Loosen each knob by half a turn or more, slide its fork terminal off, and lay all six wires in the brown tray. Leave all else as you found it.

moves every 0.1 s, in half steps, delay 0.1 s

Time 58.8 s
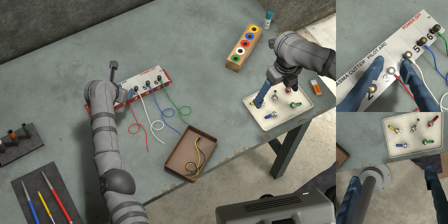C561 R586849458500600500589500546124e660798422 L461892489522582553593500462033e465829373

L499500498500496500500
L497500499500478500500
L496500500500458500500
L496500500500436500500
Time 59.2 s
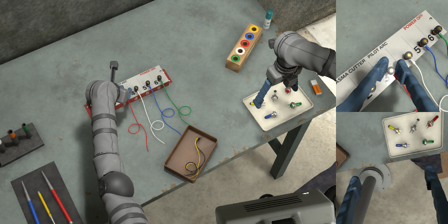C561 R586849458500600500589500546124e660798422 L461892489518582554595500468015e464831372

L496500500500422500500
L494500499502414499500
L494500499502412499500
L496500498502410499500
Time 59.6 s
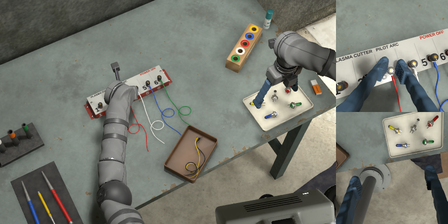C561 R586849458500600500589500546124e660798422 L460892489493582557599500513015e463838368

L496500498502412499500
L498500497500418500500
L498500497500430500500
L501500497500454500500
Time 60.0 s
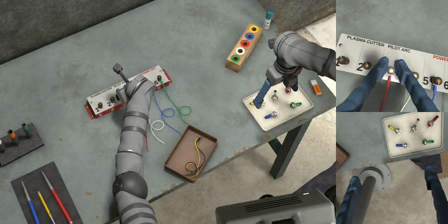C561 R586849457500600500589500546124e660798422 L458892488466582547581500558015e474835374

L502500499500476500500
hold
hold
hold
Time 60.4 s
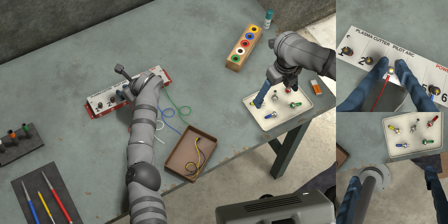C561 R586849458500600500589500546124e660798422 L458892488459582541571501570015e483829378

hold
L504500500501500497512
hold
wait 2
L500502500500500500500
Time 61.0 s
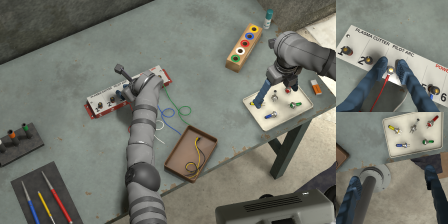C561 R586849458500600500589500546124e660798422 L459892488460582541571500570026e483829378

hold
L501500502500514500500
L502498503500540500500e433540469
L501498502500570500500e399554452
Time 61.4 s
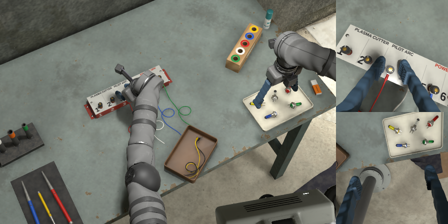C561 R586849458500600500589500546124e660798422 L459892488460582542572500569027e482830378

L506500501500594500500e390548444
L509500499500608500500
L510498501500612500500
L507498500502608499500
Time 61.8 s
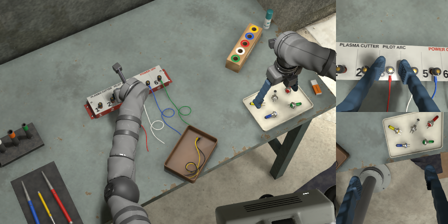C561 R586849458500600500589500546124e660798422 L460892489483582554595501530027e466838370

L506498501502600499500
L504500500502580499500
L504500500502552499500
L506500499
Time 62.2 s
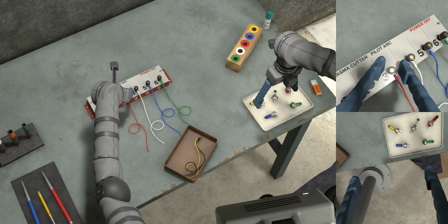C561 R586849458500600500589500546124e660798422 L460892489515582555596500473027e462833370

hold
hold
hold
L500500500500500500473
hold
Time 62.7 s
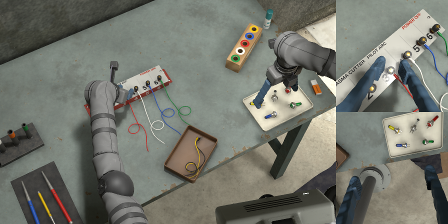C561 R586849458500600500589500546124e660798422 L461892488522582553593500462027e464830372

hold
hold
hold
hold
L500500500500498500500
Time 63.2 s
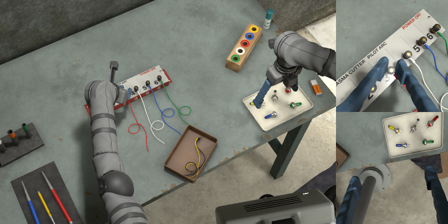C561 R586849458500600500589500546124e660798422 L461892488521582553593500462015e464830372

L498500501500482500500
L497500502500462500500
L497500502500440500500e472540470
L496500500502424499500
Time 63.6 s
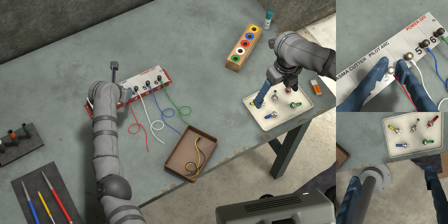C561 R586849458500600500589500546124e660798422 L461892489514582555597500475015e463833370

L496500500502416499500
L496500500502412499500
L494500499502412499500
L496500498502410499500
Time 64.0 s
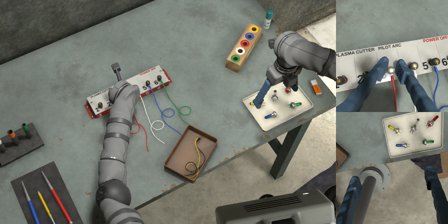C561 R586849458500600500589500546124e660798422 L459892489486582556597501523015e462837368

L496500498502416499500
L497500499499426498500
L499500498499448498500
hold
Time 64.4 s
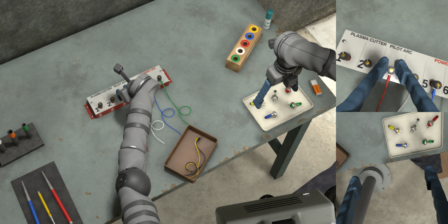C561 R586849457500600500589500546124e660798422 L458892488463582544576500565015e476832375

hold
L503500501502498499500
hold
hold
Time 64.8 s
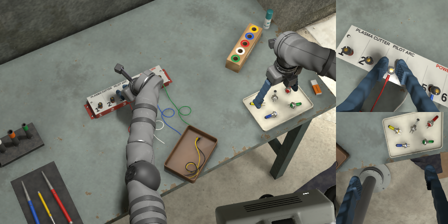C561 R586849458500600500589500546124e660798422 L458892488459582540571501570015e483828379

L504500502
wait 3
L504500502500500500512
hold
hold
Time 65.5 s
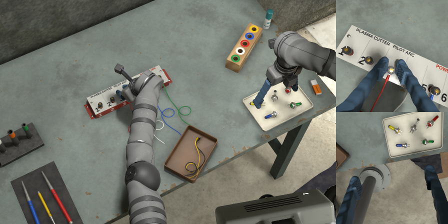C561 R586849457500600500589500546124e660798422 L458892488459582540571500571015e483828379

hold
hold
hold
L500502500500510500500
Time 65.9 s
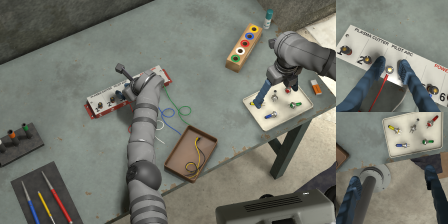C561 R586849458500600500589500546124e660798422 L459892488459582541571500570027e483828379

L501500502500536500500
L503500501499564498500e394558451
L503498501499590498500e380552440
L507500500500604500500e393532446
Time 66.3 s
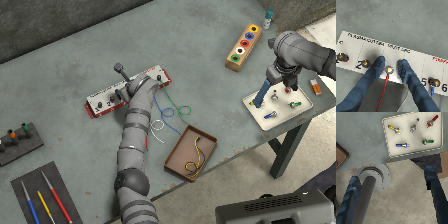C561 R586849458500600500589500546124e660798422 L459892489469582548585500553027e475833375

L509500499502610499500e416508460
L507498500502608499500
L506496501502600499500
L506496501502588499500
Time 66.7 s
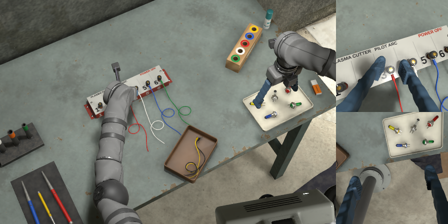C561 R586849458500600500589500546124e660798422 L460892488502583556600501495027e460836368

L507498500501560497500
hold
hold
hold
